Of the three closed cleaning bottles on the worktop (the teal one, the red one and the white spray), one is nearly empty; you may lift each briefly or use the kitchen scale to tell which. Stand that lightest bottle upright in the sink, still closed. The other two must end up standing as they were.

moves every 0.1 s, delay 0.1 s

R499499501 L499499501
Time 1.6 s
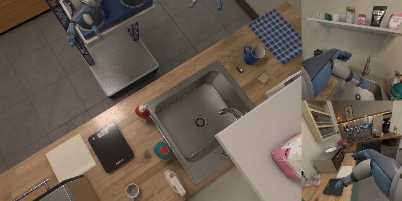C574 R447657348526548416406493467081t513490603i518589604m503590605r489590602e404606447 L555658385488542410405521523081t513510603i518411604m503411605r489410602e476602466

hold
Ri501500500r500491501
Rm501500500r500464495
Ri502500500m502500500r502446473
Rr502456456
Rr502480460
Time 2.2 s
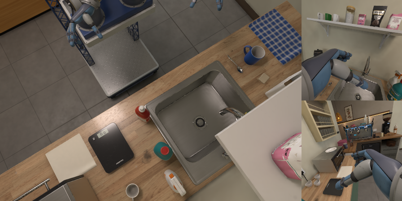C574 R447657348526548416406493467081t513490603i519589604m504590605r489554596e404606447 L555658385488542410405521523081t513510603i518411604m503411605r489410602e476602466

hold
Rr500500493
Rt500501500i500499500m500499500r500500497
R505503494501498501500t500512501i500487501m500488500
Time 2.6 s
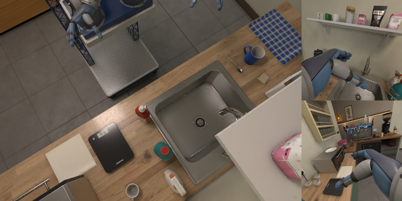C574 R447657348526548416406493467081t513489603i520589604m505590605r491534557e404606447 L555658385488542410405521523081t513510603i518411604m503411605r489410602e476602466

R512509483502495503500r500500499
R519513474504493505500t500507501i500494501m500489500
R524515468505492506500t500505500i500497500
R526517464505491506500t500506500i500497500m500498500
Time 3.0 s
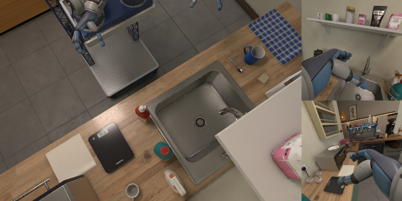C574 R452660341529552420409491460065t513500604i520577606m505578605r491534555e410604440 L555658385488542410405521523081t513510603i518411604m503411605r489410602e476602466

R527519463505490506500t501517500i500491500m500494500r500500498
R528519463506490506500t500506500i500499500m500497500r501500500
R528519462506490507500t500496500i500502500m500501500r500500501
R528518462505490507500m500503500
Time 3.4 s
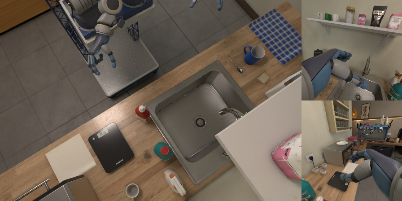C574 R465669324535562430416486447048t513512605i520572606m505573605r492534554e425602423 L555658385488542410405521523081t513510603i518411604m503411605r489410602e476602466

R528518462505490506500
R528518462506489506500
R528518462506489507500
R528518462505490507500
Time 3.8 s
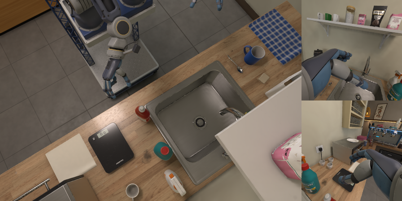C574 R478679306538572442428484433060t513503605i520575606m505575605r491534556e437605406 L555658385488542410405521523081t513510603i518411604m503411605r489410602e476602466

R528518462505490506500
R529518463505490506500
R529518462505490506500
R529518462505490506500
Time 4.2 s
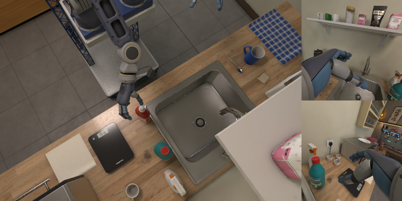C574 R491688289538581454441483421060t513503605i520576606m505576605r491534556e448613389 L555658385488542410405521523081t513510603i518411604m503411605r489410602e476602466

R528518462505490507500
R527517463505490506500
R526516466505491505500
R522513471504492505500
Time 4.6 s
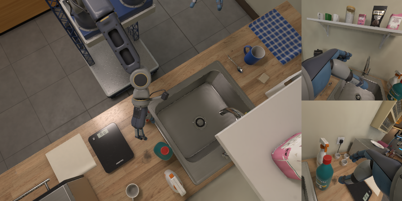C574 R503697272535588468455485412060t513503605i520576606m505576605r491534556e454626371 L555658385488542410405521523081t513510603i518411604m503411605r489410602e476602466

R518511476503493504500
R512507484502496502500
hold
hold
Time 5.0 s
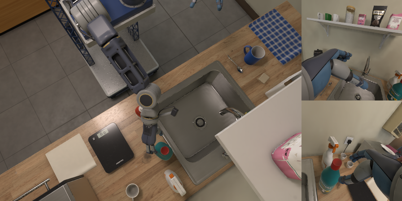C574 R511703261532592476465488407060t513503605i520576606m505576605r491534556e455640359 L555658385488542410405521523081t513510603i518411604m503411605r489410602e476602466

hold
hold
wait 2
R499498502
R499497502
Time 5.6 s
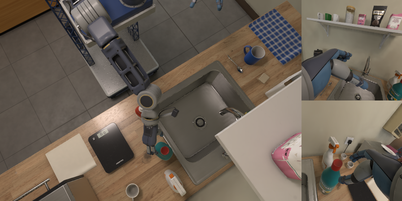C574 R512702261532592476465488407060t513503605i520576606m505576605r491534556e455640359 L555658385488542410405521523081t513510603i518411604m503411605r489410602e476602466

hold
hold
R500500500
R504503495
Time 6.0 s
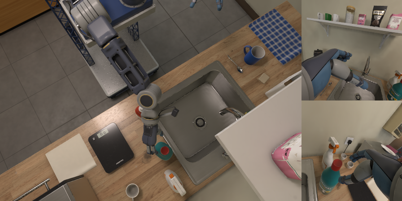C574 R512702261532592476465488407060t513503605i520576606m505576605r491534556e455640359 L555658385488542410405521523081t513510603i518411604m503411605r489410602e476602466

R509506490
R511512489
R510515490
R508515493
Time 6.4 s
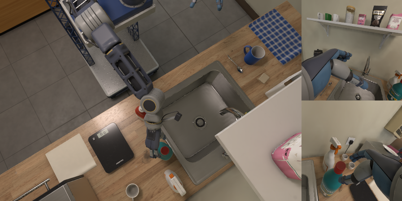C574 R515705257532592476465488407060t513503605i520576606m505576605r491534556e458646355 L555658385488542410405521523081t513510603i518411604m503411605r489410602e476602466

R506514495
R505511497
R503508499
R501504500
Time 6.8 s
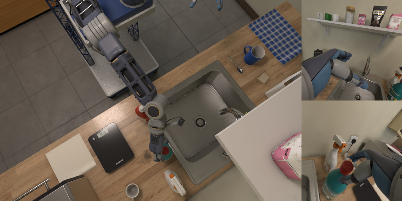C574 R518712254532592476465488407060t513503605i520576606m505576605r491534556e461654353 L555658385488542410405521523081t513510603i518411604m503411605r489410602e476602466

hold
hold
Rt500504500i500496500m500495500
hold
Rt500504500m500495500
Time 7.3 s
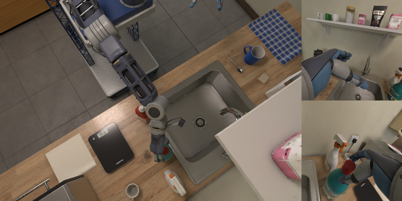C574 R519713254532591476465488407059t513503605i520575606m505575605r491534556e461655352 L555658385488542410405521523081t513510603i518411604m503411605r489410602e476602466

Rt500504500i500496500m500495500
Rt500504500i500496500m500495500
Rt500504500i500496500m500495500
Rt500504500i500496500m500495500
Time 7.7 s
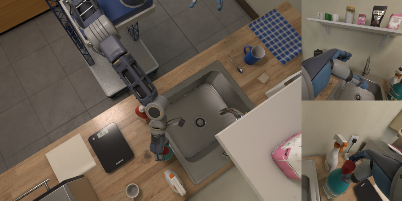C574 R519713254532591476465488407048t513508605i520570606m505568605r491534556e461655352 L555658385488542410405521523081t513510603i518411604m503411605r489410602e476602466

Rt500504500i500495500m500495500
Rt500504500i500495500m500495500
Rt500504500i500494500m500495500
Rt500504500i500494500m500495500
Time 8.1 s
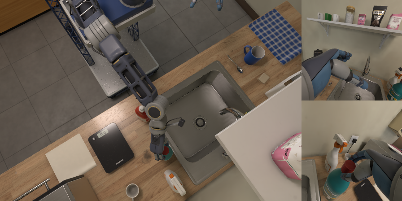C574 R519713254532591476465488407037t513513605i520564606m505562605r491534556e461655352 L555658385488542410405521523081t513510603i518411604m503411605r489410602e476602466

Rt500505500i500494500m500495500
Rt499500500i500494500m500499500
Rt500505499i500497499m500497499
Rt501514497i499494498m500494497r500500498
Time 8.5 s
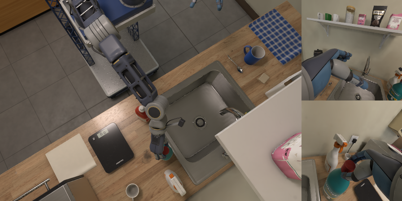C574 R519713254532591476465488407032t513514605i520559606m505558606r491534556e461655352 L555658385488542410405521523081t513510603i518411604m503411605r489410602e476602466

Rt502524494i499491497m500490496
R500498501t502524494i499489497m500489496r500500497
R499494501t502524494i499488497m500489496
R499489501r500500498
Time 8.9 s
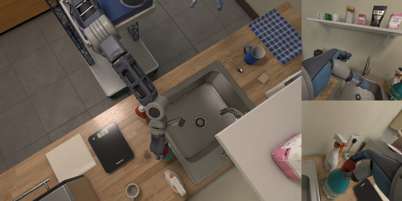C574 R519713254532592476465488407029t513516604i520558605m505557605r491534554e461655352 L555658385488542410405521523081t513510603i518411604m503411605r489410602e476602466

R499483501r500500498
R500480501t502524493r500500498
R499479501
R499482501r500500498
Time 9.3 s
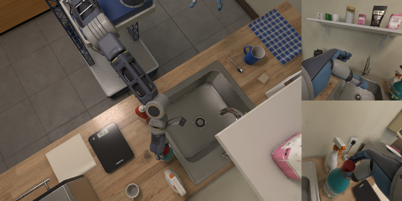C574 R519707254532591476465488407029t513516605i520558605m506557605r491534551e461653353 L555658385488542410405521523081t513510603i518411604m503411605r489410602e476602466

R499489501
hold
Rr500501498
hold
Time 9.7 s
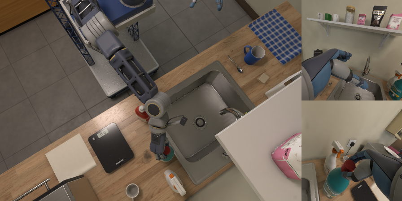C574 R519703254532592476465488407029t513517604i521558605m506557605r491534549e460652353 L555658385488542410405521523081t513510603i518411604m503411605r489410602e476602466

hold
hold
Ri498488496r500501499
hold
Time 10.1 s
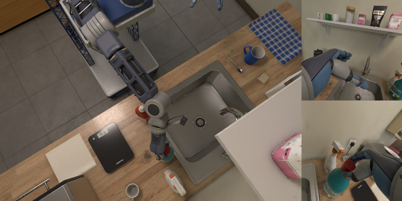C574 R519703254532592476465488407029t513517604i521558605m506557605r491535548e460652353 L555658385488542410405521523081t513510603i518411604m503411605r489410602e476602466

hold
R490498501500501500500
R481498502500503500500
R475497502500505500500
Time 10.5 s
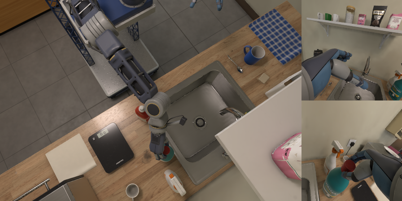C574 R517703254532592476464488407029t513516604i520558605m506557605r491536547e459651353 L555658385488542410405521523081t513510603i518411604m503411605r489410602e476602466

R472498502500506501500
R467498502500506500500e490483507
R463498502500507500500
R459498502500508500500
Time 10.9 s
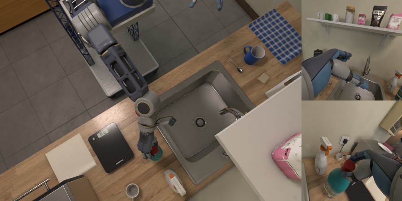C574 R505703255530592473456488411029t513516604i520558605m506557605r491536547e454643356 L555658385488542410405521523081t513510603i518411604m503411605r489410602e476602466

R455498502500508500500t503524493i498488497r500501500
R452498503500508500500
R452498503500509500500
R453498502500509501500
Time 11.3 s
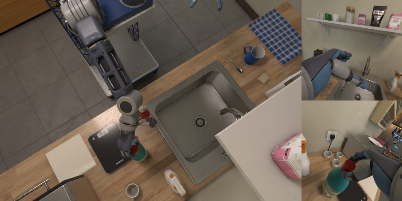C574 R485702255527591470446488417029t513517604i520558605m506557605r491536547e447636359 L555658385488542410405521523081t513510603i518411604m503411605r489410602e476602466

R457498502501508500500
R461498502501508500500
R465498503500507500500
R469500502500506500500
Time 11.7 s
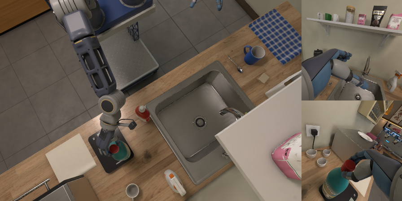C574 R466702256522592467435489425029t514517604i520558605m506557605r491537547e441631361 L555658385488542410405521523081t513510603i518411604m503411605r489410602e476602466

R474503502500505500500
R482509502
R490512501
R495512501
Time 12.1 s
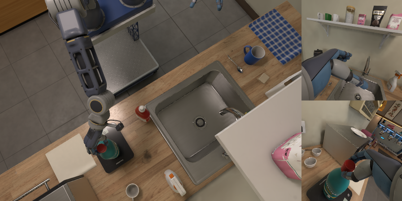C574 R455704256520592465430488429029t514517604i520558605m506557605r491537547e438629362 L555658385488542410405521523081t513510603i518411604m503411605r489410602e476602466

R499509501
R500504501
hold
hold
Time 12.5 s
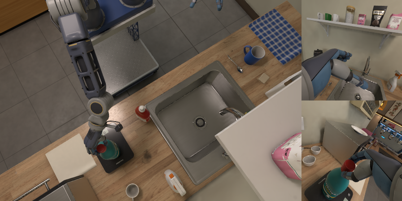C574 R454709256520592465430489429029t514517604i520558605m506557605r491537547e439631361 L555658385488542410405521523081t513510603i518411604m503411605r489410602e476602466

Rt501518496i499490498m499491498
Rt500506499i500497499m500497499
Rt500499500i500501500m500501500
Rt500497500i500503500m500503500
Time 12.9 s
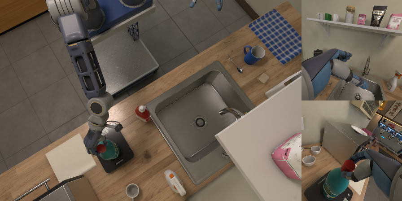C574 R454709256520592465430488429029t514516605i520559606m505558606r491537547e439631361 L555658385488542410405521523081t513510603i518411604m503411605r489410602e476602466

Rt500496500i500505500m500505500
Rt500492500i500511500m500512500r500499504
Rt499495500i500508500m500509500r500497505
Rt499498500r500498505
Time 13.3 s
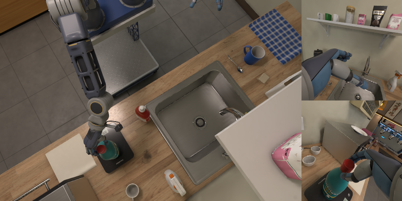C574 R454709256520592465430488429040t514511605i520565606m506564606r491536548e439631361 L555658385488542410405521523081t513510603i518411604m503411605r489410602e476602466

Rr500499504
Rr500500504
R499498502500500501500t500495500i500505500m500505500
R497490504504501503500t500494500i500506500m500506500
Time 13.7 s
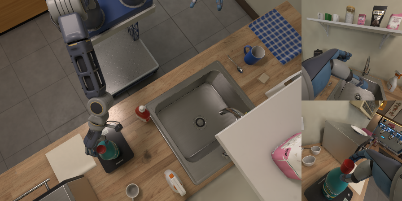C574 R454709256520592465430488429048t513509605i520569606m505569606r491534554e439631361 L555658385488542410405521523081t513510603i518411604m503411605r489410602e476602466

R495482508509501505500
R491479515512500507500
R488480521514499508500
R487486524514500508500
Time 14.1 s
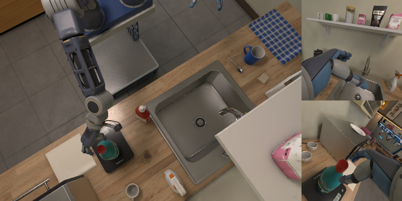C574 R451703260513596476431492429059t513504605i520575606m505575606r491534555e435629362 L555658385488542410405521523081t513510603i518411604m503411605r489410602e476602466

R488493523513500507500
R493497514508500504500
R498498505
hold
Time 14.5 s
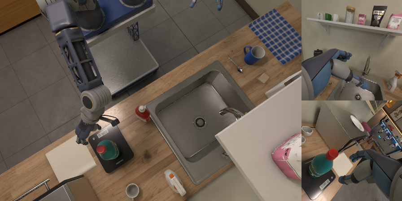C574 R447699269504600494431498427059t513503605i520575606m505575606r491534555e433626364 L555658385488542410405521523081t513510603i518411604m503411605r489410602e476602466

R499499501
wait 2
R503499494493500496500e504498502
R507499487487500493500e506497503
R509500486485500491500e506499503
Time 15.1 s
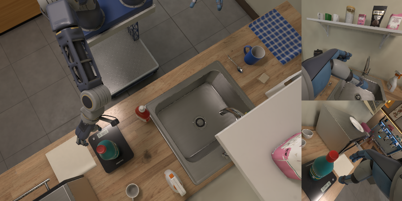C574 R448699267507599487431495428059t513503605i520575606m505575606r491534555e433626365 L555658385488542410405521523081t513510603i518411604m503411605r489410602e476602466

R508503486485500491500
R509506486488500493500
R508509487491500495500
R506513489
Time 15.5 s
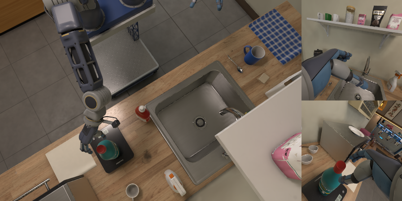C574 R452701259518593468430489429059t513503605i520575606m505575606r491534555e436626365 L555658385488542410405521523081t513510603i518411604m503411605r489410602e476602466

R505515491498500499500
R504513494
R502510497
R500505499
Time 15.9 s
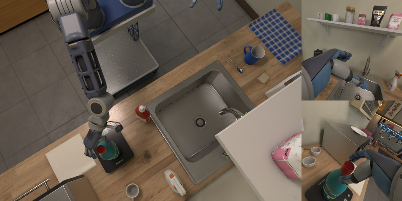C574 R454707255520592465430488430059t513503605i520575606m505575606r491534555e439631361 L555658385488542410405521523081t513510603i518411604m503411605r489410602e476602466

hold
hold
Rt500504500i500496500m500495500
hold
Rt500504500i500496500m500495500
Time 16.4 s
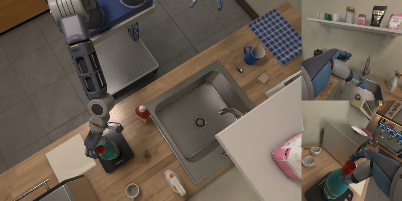C574 R454708255520592465430488430056t513505605i520573606m505573606r491534555e440632360 L555658385488542410405521523081t513510603i518411604m503411605r489410602e476602466

Rt500504500i500496500m500495500
Rt500504500i500496500m500495500
Rt500504500i500495500m500495500
Rt500504500i500495500m500494500
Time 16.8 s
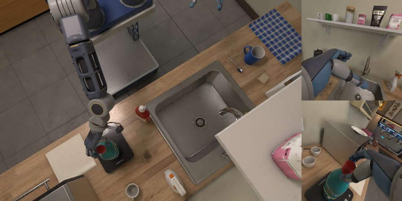C574 R454708255520592465430488430046t513509605i520568606m505567606r491534555e440632360 L555658385488542410405521523081t513510603i518411604m503411605r489410602e476602466

Rt500504500i500495500m500494500
Rt500504500i500495500m500494500
Rt500504500i500494500m500494500
Rt500504500i500494500m500494500
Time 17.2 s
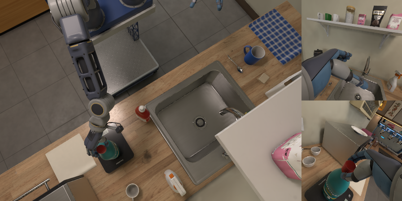C574 R454708255520592465430488430035t513514605i520562606m505560606r491534555e440632360 L555658385488542410405521523081t513510603i518411604m503411605r489410602e476602466

Rt499500500i500494500m500499500
Ri500494500m500500499
Rt500504499i500498499m500496498
Rt501512498i499496499m500493498r500500498
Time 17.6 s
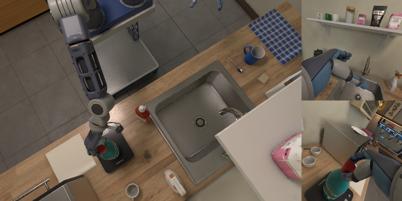C574 R454708255520592465430488430032t513513605i520557606m505558605r491534555e440632360 L555658385488542410405521523081t513510603i518411604m503411605r489410602e476602466

Rt501513498
R500498501t501514498i499495499r500500498
R500494501m499493498r500500498
R499490501r500500498
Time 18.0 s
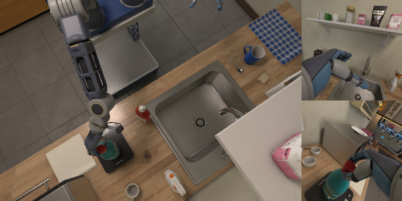C574 R455708255520592465430488430030t513515605i520557606m506558606r491534553e440632360 L555658385488542410405521523081t513510603i518411604m503411605r489410602e476602466

R499486501r500500498
R499485501r500500498
R499490501t501515497i499494498m500492497r500500498
Rt501516497i499493498m500491497r500500498
